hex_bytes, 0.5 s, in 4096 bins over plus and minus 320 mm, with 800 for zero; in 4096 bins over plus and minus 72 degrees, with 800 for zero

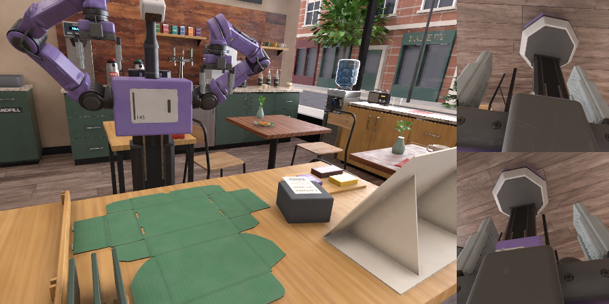R -392 28 876, 0 100 0, -94 0 -33, 94. L -38 100 1013, 0 100 0, -94 0 -33, 94. Base. Camera 401, 2 31 95, 100 -5 0

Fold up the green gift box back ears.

7FE802803800800800000800800800800800800000A4080D84A
